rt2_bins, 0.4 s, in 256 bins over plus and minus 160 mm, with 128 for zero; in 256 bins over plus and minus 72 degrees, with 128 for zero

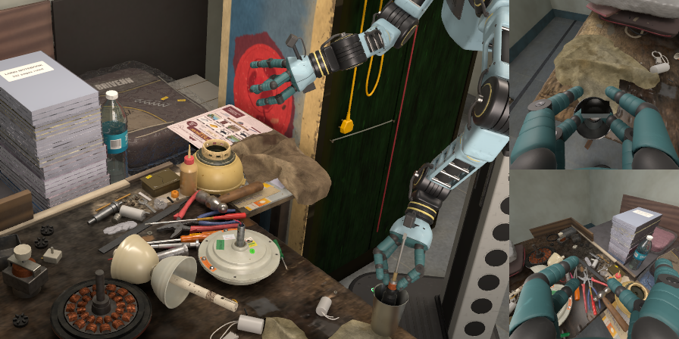R 540 127 364, 89 13 -44, 15 -99 0, 98, tips 19 -28 131, 19 86 120, -19 27 131, -19 -30 131. L 231 487 141, 34 64 -69, 89 -46 0, 29, tips 19 23 131, 19 -22 131, -19 -16 132, -19 15 132. Camera 524 1727 1172, 0 -84 -54, -100 -5 7

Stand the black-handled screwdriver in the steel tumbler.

0 128 128 128 128 128 128 32 128 128 128 128 128 128 128 128 128 128 128 128 128 128 112 128 128 128 189 128 128 128 128 128 128 128 128 128 128 128 128
